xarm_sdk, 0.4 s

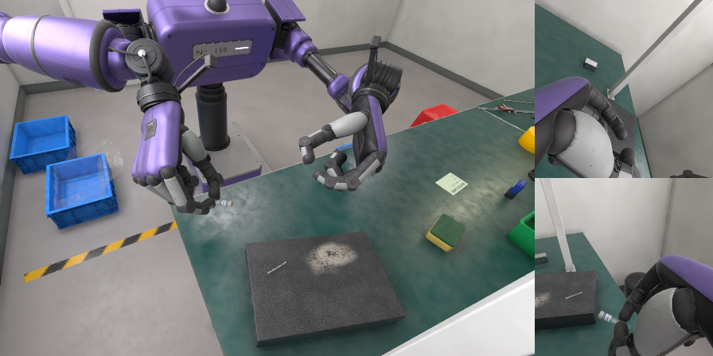R 935 -316 107, 41 41 -81, 74 -67 4, 0, tips 31 67 196, 32 95 197, 12 79 110, -18 76 97, -39 74 88. L 1007 -114 200, -8 -94 -32, -97 0 24, 6, tips 30 -59 196, 31 -105 198, 11 -76 129, -17 -71 115, -37 -69 104. Camera 1315 -426 590, -59 39 -71, 47 88 9
right.set_servo_cartesian([934.7, -315.8, 107.2, 177.3, -35.5, 49.4])
right.set_gripper_position(0)
right.move_thumb(31.0, 66.6, 195.9)
right.move_index(31.7, 95.2, 196.9)
right.move_middle(11.6, 79.0, 109.5)
right.move_ring(-17.6, 75.6, 97.3)
right.move_little(-39.1, 73.7, 88.2)
left.set_servo_cartesian([1006.6, -114.3, 200.3, 143.7, -66.3, -56.3])
left.set_gripper_position(31)
left.move_thumb(29.6, -58.5, 196.3)
left.move_index(30.8, -105.3, 197.8)
left.move_middle(11.2, -76.3, 129.4)
left.move_ring(-17.4, -70.6, 115.3)
left.move_little(-37.3, -68.5, 103.8)

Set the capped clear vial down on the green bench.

right.set_servo_cartesian([910.6, -323.3, 85.9, 179.7, -29.9, 32.4])
right.move_thumb(32.1, 81.6, 189.0)
right.move_index(34.9, 79.2, 187.9)
right.move_middle(11.6, 79.0, 109.7)
right.move_ring(-17.7, 75.8, 96.7)
right.move_little(-38.6, 73.8, 88.7)
left.set_servo_cartesian([1006.4, -114.4, 200.4, 143.8, -66.2, -56.5])
left.set_gripper_position(30)
left.move_thumb(29.6, -58.6, 196.2)
left.move_index(30.6, -104.8, 197.6)
left.move_middle(10.3, -76.3, 129.7)
left.move_ring(-17.6, -70.9, 115.5)
left.move_little(-36.9, -68.8, 103.5)
